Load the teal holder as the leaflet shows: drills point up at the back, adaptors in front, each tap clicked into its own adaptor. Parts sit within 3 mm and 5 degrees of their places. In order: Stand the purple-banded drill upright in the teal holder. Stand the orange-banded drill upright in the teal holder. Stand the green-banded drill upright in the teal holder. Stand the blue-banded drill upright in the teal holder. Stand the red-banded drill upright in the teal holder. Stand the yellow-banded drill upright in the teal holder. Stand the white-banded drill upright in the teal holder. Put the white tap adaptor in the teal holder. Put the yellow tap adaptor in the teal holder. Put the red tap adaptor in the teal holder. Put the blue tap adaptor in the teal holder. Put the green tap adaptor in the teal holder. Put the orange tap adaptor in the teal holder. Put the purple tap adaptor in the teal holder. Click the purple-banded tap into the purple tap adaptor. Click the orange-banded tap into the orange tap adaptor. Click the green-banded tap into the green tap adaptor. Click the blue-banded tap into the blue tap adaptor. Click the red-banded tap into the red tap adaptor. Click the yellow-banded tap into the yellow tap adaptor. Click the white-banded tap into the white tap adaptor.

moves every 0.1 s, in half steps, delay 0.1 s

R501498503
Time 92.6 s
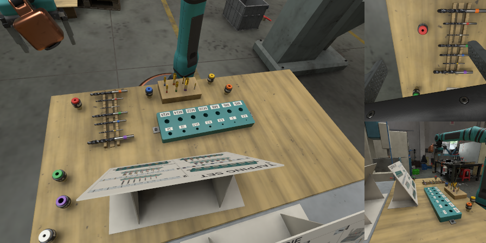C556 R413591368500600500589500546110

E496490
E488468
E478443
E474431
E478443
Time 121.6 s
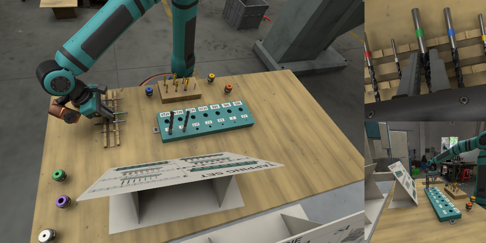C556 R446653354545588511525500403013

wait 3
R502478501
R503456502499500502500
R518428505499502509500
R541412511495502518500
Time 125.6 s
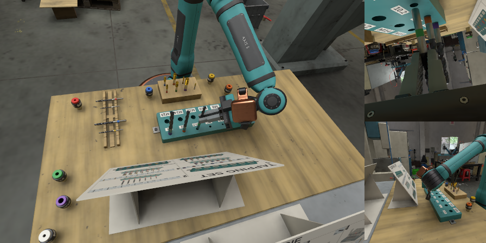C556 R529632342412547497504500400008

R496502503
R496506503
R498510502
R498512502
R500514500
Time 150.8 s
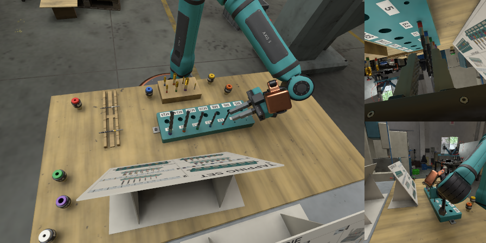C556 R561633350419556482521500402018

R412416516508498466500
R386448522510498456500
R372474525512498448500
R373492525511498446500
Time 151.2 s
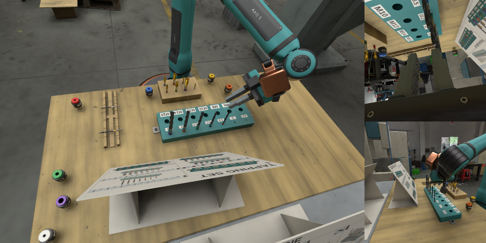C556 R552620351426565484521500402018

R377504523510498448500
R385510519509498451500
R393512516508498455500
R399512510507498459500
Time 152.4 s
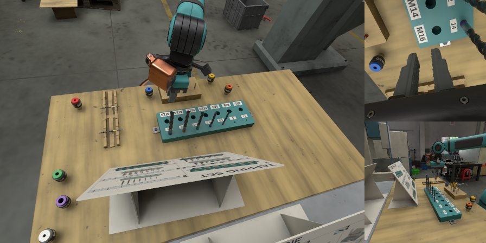C556 R501622354491600498523500403018

R382508465511500455500
R377508459512498453500
R374508454511498452500
R373510451511498452500
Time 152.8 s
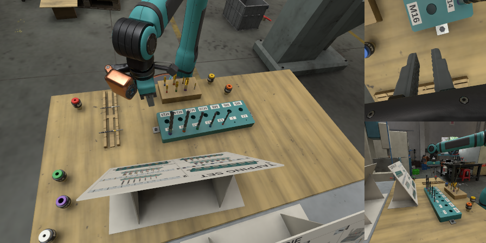C556 R484624349515599504524500403018

R374514450511500452500
R376520450510500453500
R384532454511500457500
R396546459510498460500
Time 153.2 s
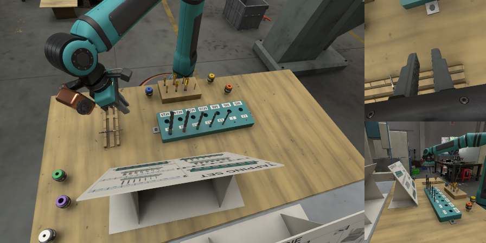C556 R464626341540591510524500403018

R423566471509498470500
R451586483
R478588493
R493580500
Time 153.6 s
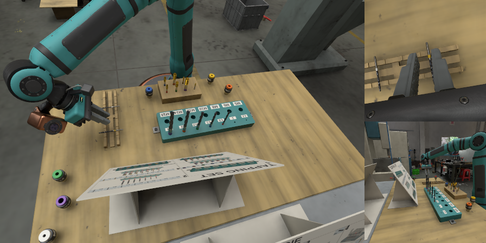C556 R451635335556582514525500403018

R499556502
R499530502500500500500
R501512503
hold
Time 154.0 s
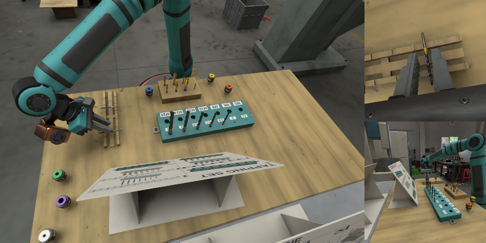C556 R450646335557581515525500403018

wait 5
R501496503
hold
hold
R501512503
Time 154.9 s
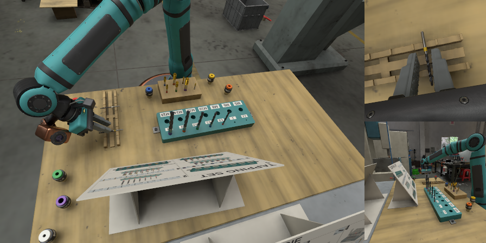C556 R450646335557581515525500403018

R501526503
R501536503
R501536503
R502526504
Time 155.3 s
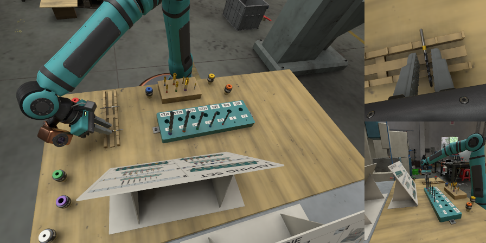C556 R450650335557581515525500403018

hold
hold
R501498503500500500482
R499498502
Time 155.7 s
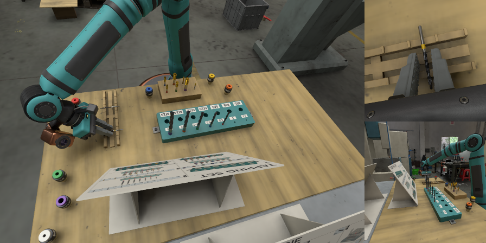C556 R450653336557581515525500403018

hold
hold
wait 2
R502476501
R505456503499500502500
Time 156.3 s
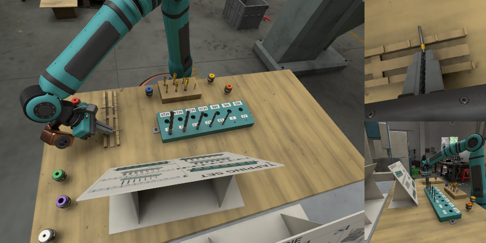C556 R450653336557581515525500403003

R525434517498500508500
R546426535495500516500
R576432556491500525500
R596444570490498534500
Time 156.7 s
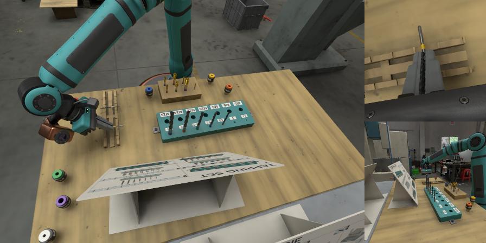C556 R452645337554583514525500403003

R609460578489498538500
R613470582489498541500
R617478584487498540500
R617482584488498540500
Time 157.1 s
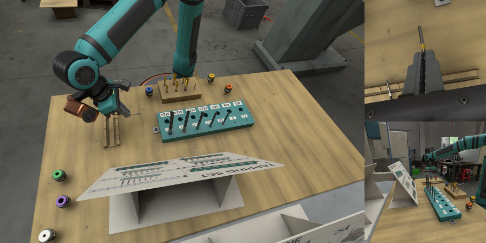C556 R468638348538592510526500403003

R619486584489500541500
R620486580487500542500
R616486569488500541500
R609486558488498538500
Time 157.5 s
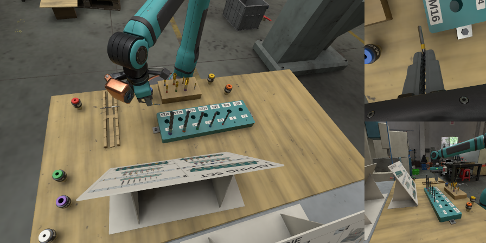C556 R486636360516599505526501403003

R602488544489498534500
R593488534489498532500
R588488527490498530500
R585488521490500529500
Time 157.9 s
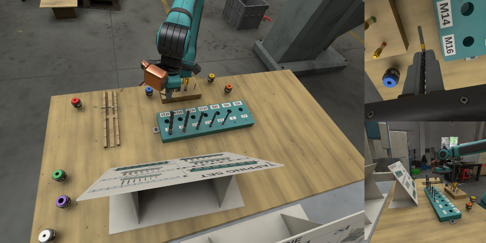C556 R502634368496600499527500404003

R583488514490500529500
R583488507492500529500
R583486504491498528500
R585486497493498529500
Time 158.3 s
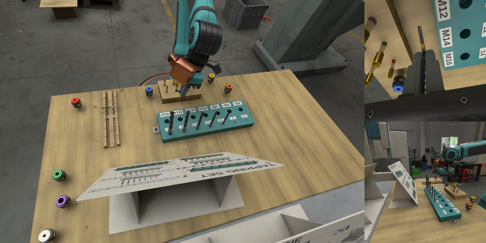C556 R515633370479598494527500404003

R589486490491498530500
R593486484492500533500
R599484473490500536500
R608482463489500540500
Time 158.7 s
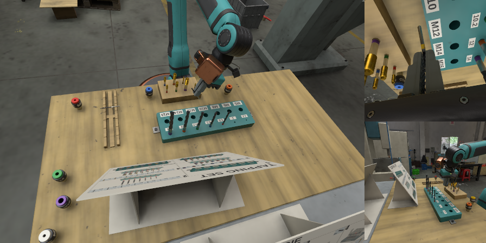C556 R528631370463592489528499404003

R618482453488500543500
R627480446487498545500
R631484443487498546500
R632486442486498548500
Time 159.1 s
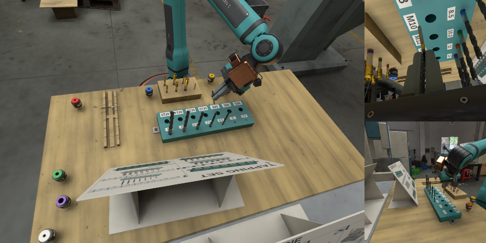C556 R545628363444581483529500404003

R620502447487500544500
R600528457488500537500
R572548469492500528500
R541560483
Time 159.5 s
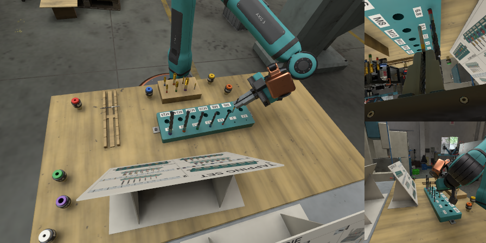C556 R562627356429566478530500404003

R517550493
R504532498
hold
hold
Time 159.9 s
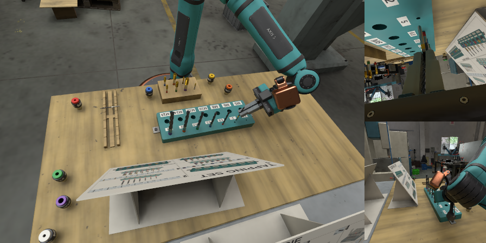C556 R569635353423559476530500404003

hold
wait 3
R496498500
hold
hold
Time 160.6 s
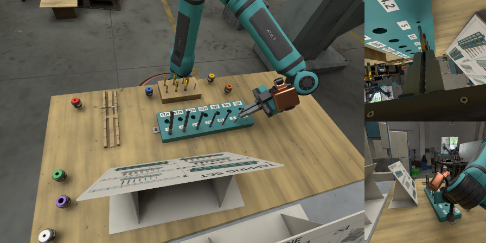C556 R570637353423559476530500405003

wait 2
R498500502
R498502502
R498506502
R498508502
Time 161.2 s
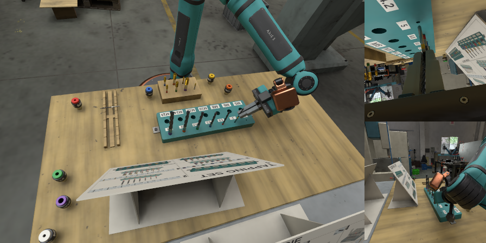C556 R569637352423559476530500404003

R498512502
R498512502
R498514502
R498514502
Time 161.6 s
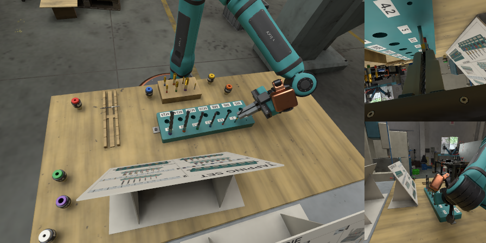C556 R569639352423559476530500404003

R498514502
R498514502
R498514500
R500514500
